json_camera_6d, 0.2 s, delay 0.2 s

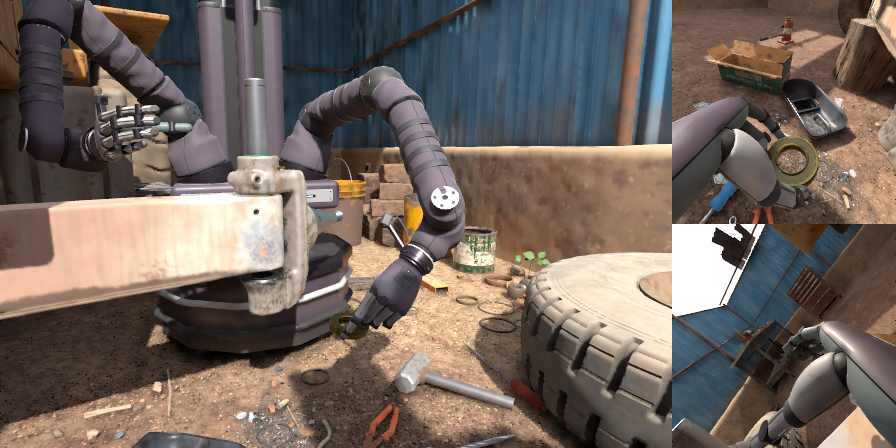R -276 -170 703, 99 -9 -5, -5 7 -100, 114, tips 15 -24 137, 21 109 141, 4 109 141, -13 110 136, -28 111 118. L 30 181 778, -57 73 37, 31 -22 92, 44, tips 15 -2 140, 14 -84 140, 7 -38 66, -9 -36 57, -23 -36 52. Camera 554, -1 -98 -18
{"right": {"position": [-0.276, -0.170, 0.703], "rotation": [-0.096, -0.993, -0.063, -0.047, 0.068, -0.997], "gripper": 0.114, "thumb": [0.015, -0.024, 0.137], "index": [0.021, 0.109, 0.141], "middle": [0.004, 0.109, 0.141], "ring": [-0.013, 0.110, 0.136], "little": [-0.028, 0.111, 0.118]}, "left": {"position": [0.030, 0.181, 0.778], "rotation": [-0.760, -0.642, 0.102, 0.310, -0.220, 0.925], "gripper": 0.044, "thumb": [0.015, -0.002, 0.140], "index": [0.014, -0.084, 0.140], "middle": [0.007, -0.038, 0.066], "ring": [-0.009, -0.036, 0.057], "little": [-0.023, -0.036, 0.052]}}

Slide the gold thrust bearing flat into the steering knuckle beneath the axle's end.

{"right": {"position": [-0.276, -0.169, 0.703], "rotation": [-0.095, -0.994, -0.062, -0.047, 0.067, -0.997], "gripper": 0.114, "thumb": [0.015, -0.024, 0.137], "index": [0.021, 0.109, 0.141], "middle": [0.004, 0.109, 0.141], "ring": [-0.013, 0.110, 0.136], "little": [-0.028, 0.111, 0.118]}, "left": {"position": [-0.039, 0.129, 0.761], "rotation": [-0.604, -0.731, 0.318, 0.613, -0.171, 0.771], "gripper": 0.028, "thumb": [0.018, -0.039, 0.135], "index": [0.017, -0.047, 0.130], "middle": [0.007, -0.038, 0.066], "ring": [-0.009, -0.036, 0.058], "little": [-0.023, -0.036, 0.052]}}
